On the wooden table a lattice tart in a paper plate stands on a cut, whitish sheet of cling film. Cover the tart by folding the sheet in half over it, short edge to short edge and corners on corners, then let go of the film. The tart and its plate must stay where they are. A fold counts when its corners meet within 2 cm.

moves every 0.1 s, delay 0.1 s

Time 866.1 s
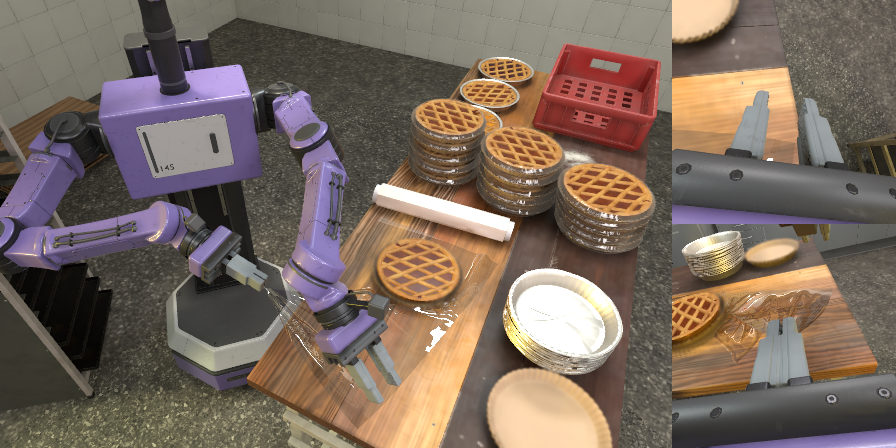C544 R465666384586525455454501411002e335666408 L517669335550569448428500430030e488635447

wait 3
L499501499500500500487
L494509497500502500500
L489520494500505500500
L484533491501508501500
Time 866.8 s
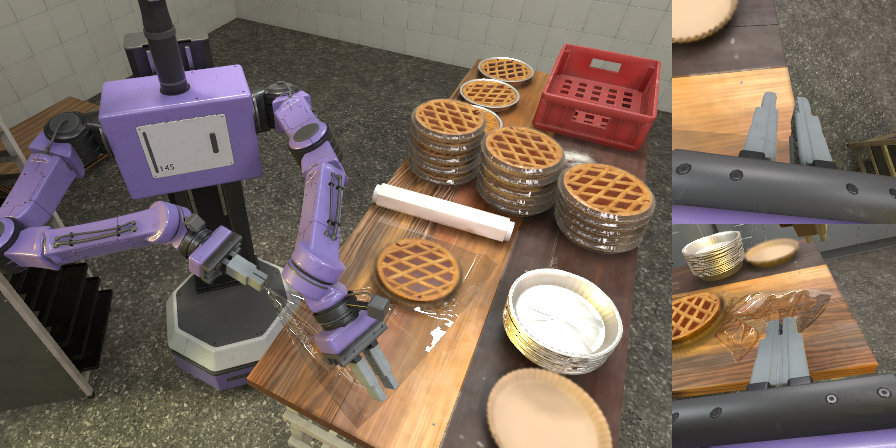C544 R465666385586525455454501411002e335666408 L516670334549569448427500431017e488637447

R499500500 L482541490501510501500
L483543491501511501500
L486540493500511500500
L491531495500509500500
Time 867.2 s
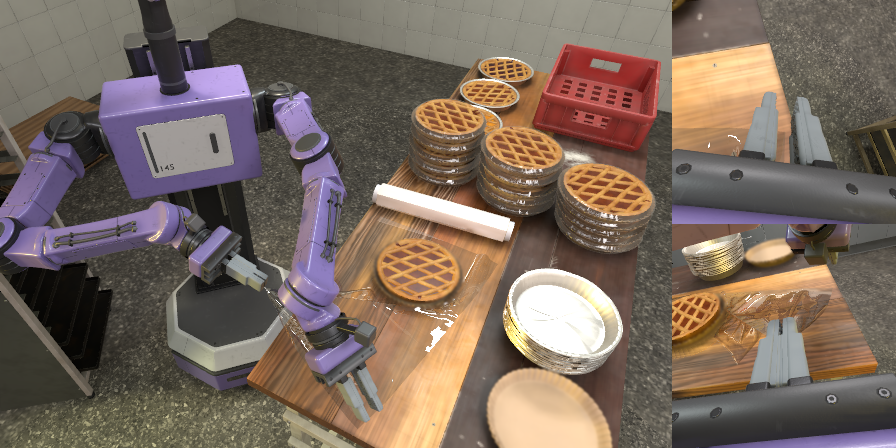C544 R465666384586525455454501411002e335666408 L510684331542571443420500441017e489643446

L495523497500507500500
L497512499
L498506500
hold
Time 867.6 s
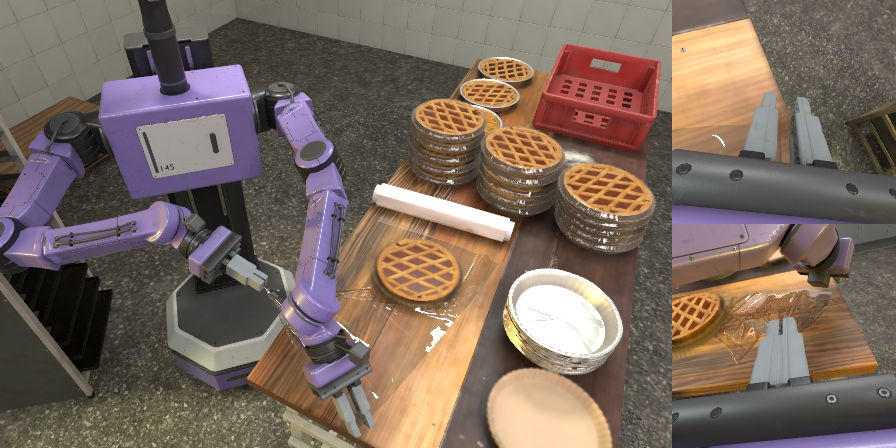C544 R465666384586525455454501411002e335666408 L509692330538571440415500447017e490646446

hold
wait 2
L500501501
L500503501
L500504501
